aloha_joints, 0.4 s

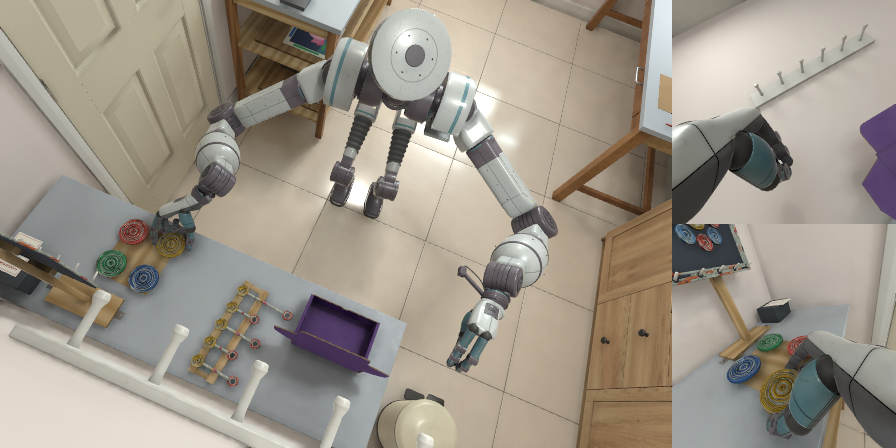R joints 69 52 -9 113 15 -90 110, 838 -523 20, 72 11 -68, 15 -99 0, 53, tips 21 9 153, 22 110 155, 9 55 78. L joints 103 54 -36 100 37 -31 34, 962 318 291, 84 -22 -49, -47 13 -87, 0, tips 20 -50 152, 30 -65 154, 6 -64 154. Torso joints 194. Base. Camera 1173 -42 1285, -41 -1 -91, -29 95 12
[1.806, 0.949, -0.632, 1.748, 0.640, -0.545, 0.594, 0.00, 0.020, -0.050, 0.152, 0.030, -0.065, 0.154, 0.006, -0.064, 0.154, 1.206, 0.904, -0.159, 1.964, 0.266, -1.569, 1.922, 0.45, 0.021, 0.009, 0.153, 0.022, 0.110, 0.155, 0.009, 0.055, 0.078, 0.194, 0.000, 0.000, 0.000]

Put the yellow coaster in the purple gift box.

[1.806, 0.950, -0.632, 1.748, 0.640, -0.545, 0.594, 0.00, 0.021, -0.051, 0.152, 0.030, -0.064, 0.155, 0.006, -0.063, 0.154, 1.240, 0.904, -0.156, 1.972, 0.282, -1.605, 1.906, 0.32, 0.021, 0.016, 0.153, 0.022, 0.102, 0.155, 0.009, 0.055, 0.078, 0.194, 0.000, 0.000, 0.000]
